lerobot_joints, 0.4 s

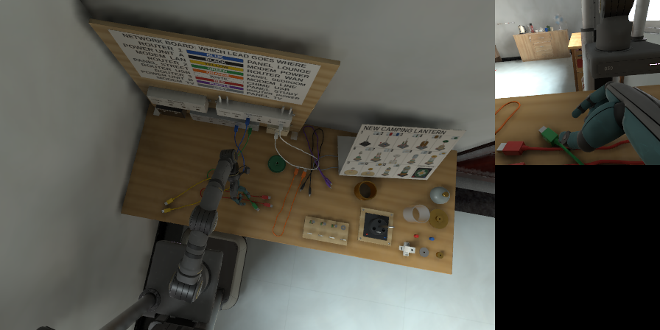R joints 6 61 1 65 153 -107 38, 418 -157 56, -28 -71 -64, -93 36 0, 15, tips 13 20 105, 13 59 105, 5 36 62. Torso joints 505. Base. Camera 322 -166 1356, 19 2 -98, 18 -98 1
{"j1.pos": 6.4, "j2.pos": 60.9, "j3.pos": 0.7, "j4.pos": 65.4, "j5.pos": 152.7, "j6.pos": -107.4, "j7.pos": 38.3, "grip.pos": 19, "thumb_x.pos": 13.0, "thumb_y.pos": 20.0, "thumb_z.pos": 104.7, "index_x.pos": 13.1, "index_y.pos": 58.9, "index_z.pos": 105.2, "middle_x.pos": 5.3, "middle_y.pos": 36.4, "middle_z.pos": 62.4, "t1.pos": 505.0, "forward.pos": 0.0, "left.pos": 0.0, "turn_left.pos": 0.0}

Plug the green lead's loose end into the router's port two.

{"j1.pos": 7.0, "j2.pos": 62.6, "j3.pos": 0.6, "j4.pos": 64.8, "j5.pos": 152.7, "j6.pos": -106.4, "j7.pos": 38.5, "grip.pos": 18, "thumb_x.pos": 13.1, "thumb_y.pos": 20.7, "thumb_z.pos": 104.8, "index_x.pos": 13.0, "index_y.pos": 59.0, "index_z.pos": 105.2, "middle_x.pos": 5.3, "middle_y.pos": 36.4, "middle_z.pos": 62.5, "t1.pos": 505.1, "forward.pos": 0.0, "left.pos": 0.0, "turn_left.pos": 0.0}
